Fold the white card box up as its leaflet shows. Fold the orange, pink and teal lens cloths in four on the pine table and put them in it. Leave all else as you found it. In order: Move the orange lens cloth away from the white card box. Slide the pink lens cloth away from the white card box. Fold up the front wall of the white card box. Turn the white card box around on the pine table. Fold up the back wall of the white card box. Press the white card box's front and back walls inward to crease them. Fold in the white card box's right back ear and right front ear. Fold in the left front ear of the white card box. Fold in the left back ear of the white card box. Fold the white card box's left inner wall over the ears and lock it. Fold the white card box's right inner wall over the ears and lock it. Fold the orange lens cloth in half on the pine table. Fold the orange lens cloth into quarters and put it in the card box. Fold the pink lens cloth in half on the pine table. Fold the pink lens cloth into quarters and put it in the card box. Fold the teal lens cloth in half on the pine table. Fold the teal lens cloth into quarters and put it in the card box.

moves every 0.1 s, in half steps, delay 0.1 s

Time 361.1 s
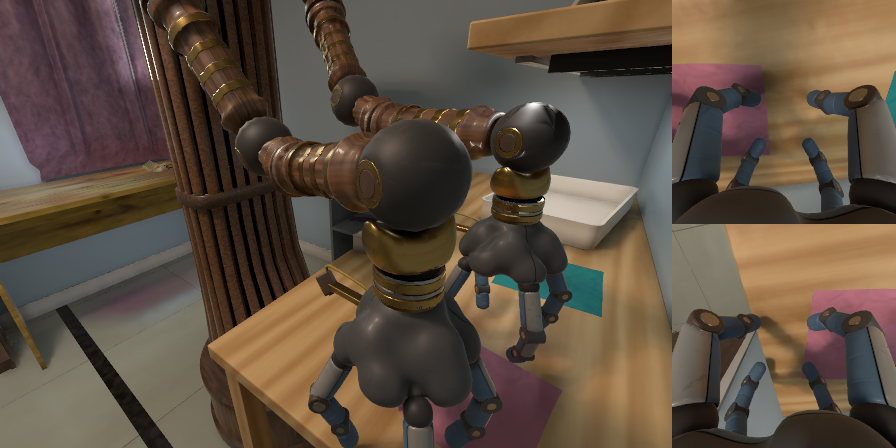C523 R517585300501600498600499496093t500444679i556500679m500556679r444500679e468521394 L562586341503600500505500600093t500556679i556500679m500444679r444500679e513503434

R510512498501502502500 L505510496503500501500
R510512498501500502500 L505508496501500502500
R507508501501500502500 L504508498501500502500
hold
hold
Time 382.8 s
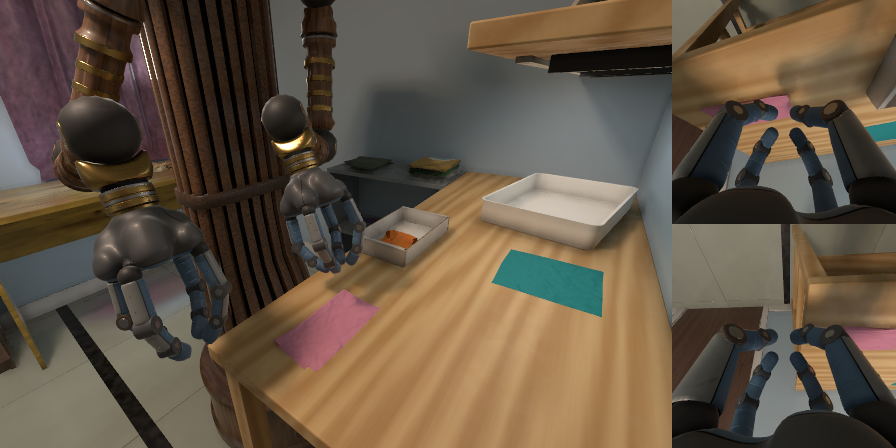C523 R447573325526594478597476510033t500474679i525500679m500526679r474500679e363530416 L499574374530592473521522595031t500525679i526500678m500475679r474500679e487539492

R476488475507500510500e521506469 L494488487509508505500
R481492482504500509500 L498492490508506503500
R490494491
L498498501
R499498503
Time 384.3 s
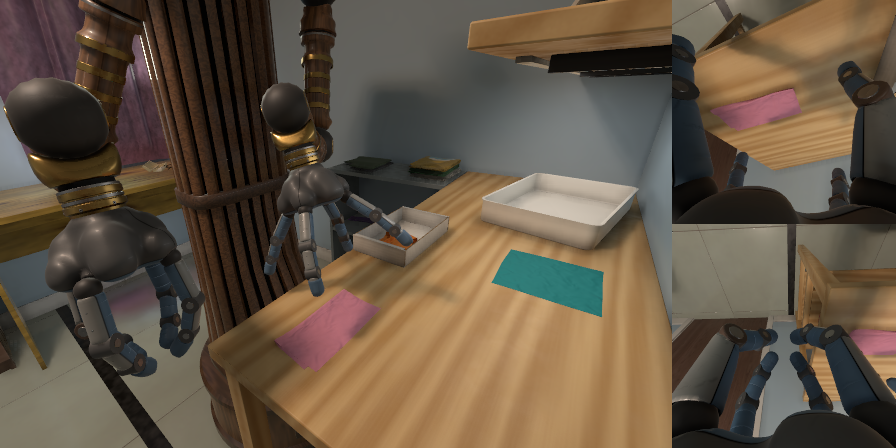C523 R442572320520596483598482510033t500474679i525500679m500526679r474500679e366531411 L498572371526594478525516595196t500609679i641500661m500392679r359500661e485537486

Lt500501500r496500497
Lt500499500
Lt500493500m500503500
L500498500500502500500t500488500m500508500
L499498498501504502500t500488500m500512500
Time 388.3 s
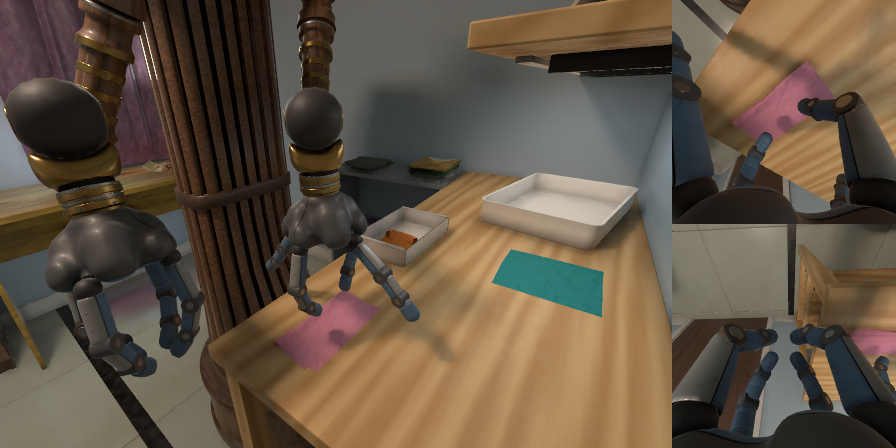C523 R442572320520596483598482510033t500474679i525500679m500526679r474500679e366531412 L496579354504600497560500580060t500540679i645500659m500461679r354500657e486526459

L499514498501504502500
L499516498501504502500
L499516498501504502500
L499516498501502502500
L500516500501502502500
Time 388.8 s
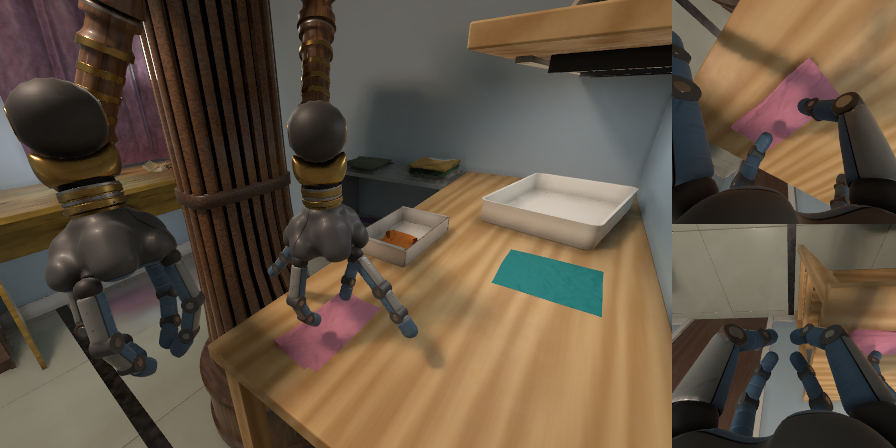C523 R442572320520596483598482510033t500474679i525500679m500526679r474500679e366531412 L496583353502600498563500577060t500540679i645500659m500461679r354500657e487525458

L500516500501502502500
L499514498501502502500
L499512498501502502500
L498510501501502502500
L499504503500502500500
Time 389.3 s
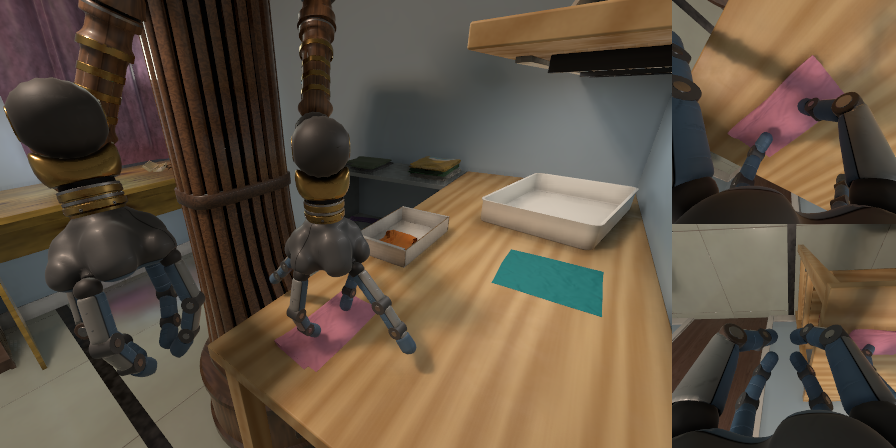C523 R442572320520596483598482510033t500474679i525500679m500526679r474500679e366531412 L496588352500600500565500576060t500540679i645500659m500461679r354500657e487524457

hold
hold
L501500502
L501502502
L501502502
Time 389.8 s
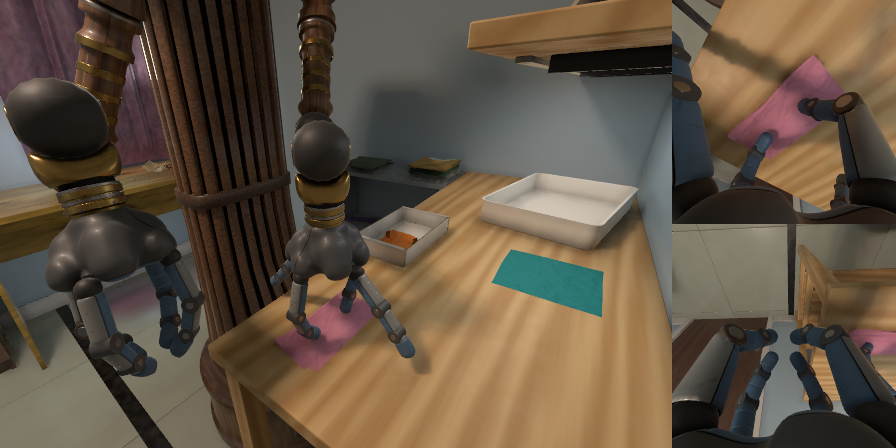C523 R442572320520596483598482510033t500474679i525500679m500526679r474500679e366531412 L496589352500600500565500576060t500540679i645500659m500461679r354500657e487524457

L499502503
L499502503
L500504504
L500506504m499499500
hold
Lm499498500
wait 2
Lt500500499
Lm500499501
Lt500496500m500503501
Lt500497501
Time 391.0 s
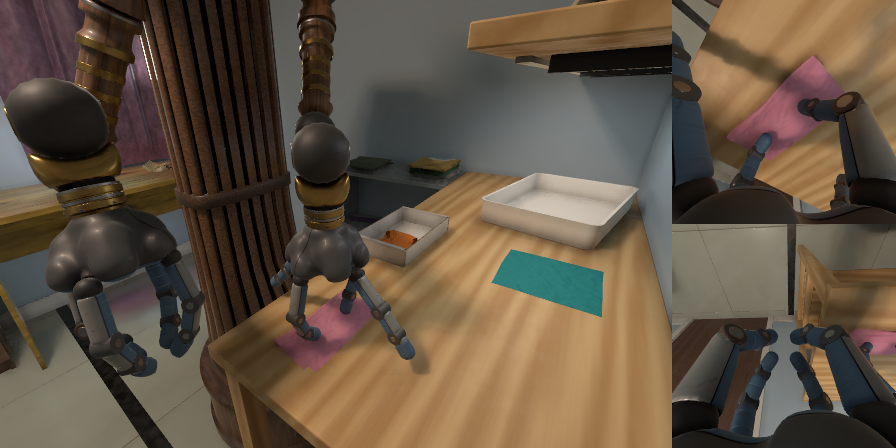C523 R442572320520596483598482510033t500474679i525500679m500526679r474500679e366531411 L496589352500600500565500576059t500539678i645500659m500461678r354500657e487524457

Lt500497501m500503501
L502506504t500496500m500504500
Lt500495500m500504500
Lm500504500
L500506504t500496501m500504501
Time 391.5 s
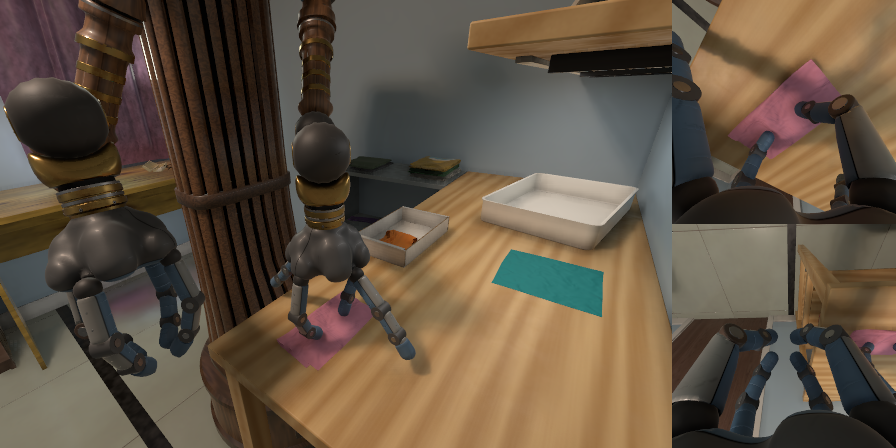C523 R442572320520596483598482510033t500474679i525500679m500526679r474500679e366531411 L496589352500600500565500576046t500532678i645500659m500467678r354500657e487524457

Lt500496501
Lt500496501m500504501
Lt500495500m500504500
L500506504t500495500m500504500
Lt500495500m500504500
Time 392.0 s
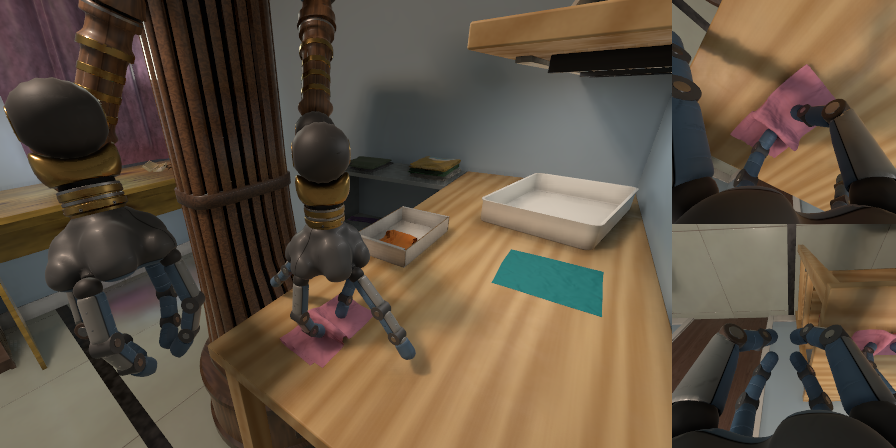C523 R442572320520596483598482510033t500474679i525500679m500526679r474500679e366531411 L496589352500600500565500576032t500525679i645500659m500473678r354500657e487524456

Lt500496501m500504501
Lt500496501m500503501
Lt500496501m500504501
Lt500495500m500504500
Lt500495500m500505500
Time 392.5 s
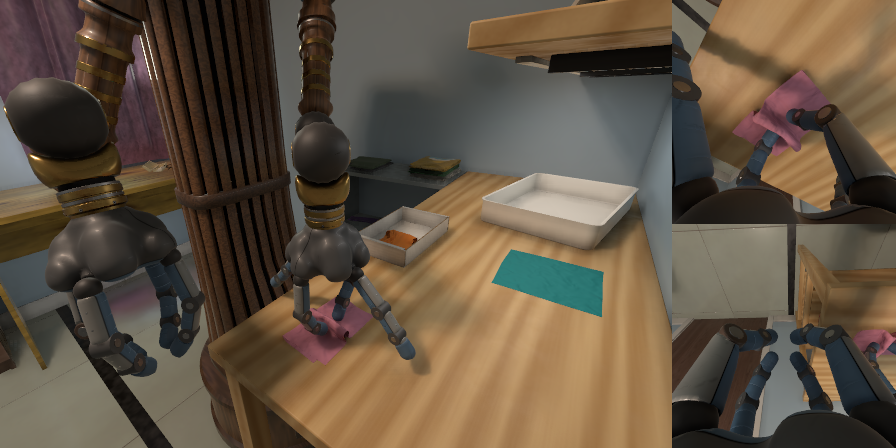C523 R442572320520596483598482510033t500474679i525500679m500526679r474500679e366531411 L496589352500600500565500576018t500517679i645500659m500479679r354500657e487524457

Lt500495500m500504500
Lt500496501m500504501
Lt500496501m500504501
Lt500497500m500504500
L500506504t500501500m500505500
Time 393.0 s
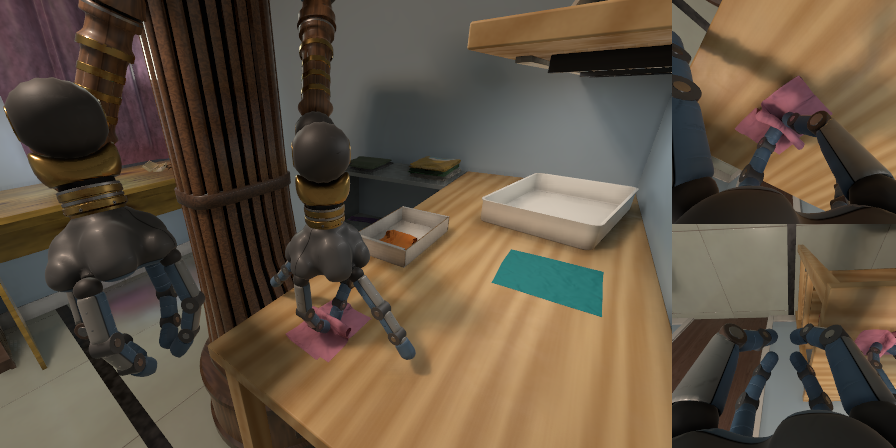C523 R442572320520596483598482510033t500474679i525500679m500526679r474500679e366531411 L496589352500600499565500576005t500509679i645500659m500485679r354500657e487524457

Lt500494497i500500499m500507496r501500501
L500506504t500489494i497500503m500513492r507500506
Lt500485492i493500506m500518489
Li492500506r508500506
Li491500507r508500506
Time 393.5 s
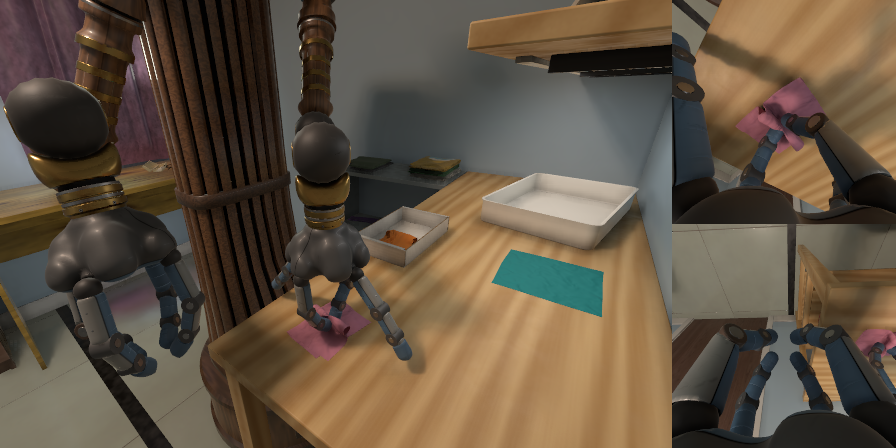C523 R442572320520596483598482510033t500474679i525500679m500526679r474500679e366531411 L496589352500600500565500576000t500508679i638500664m500488678r361500663e487524457

Li493500505r508500506
L500506504i493500505r508500505
Li496500503r508500505
Li496500502r508500505
Li499500500r508500505
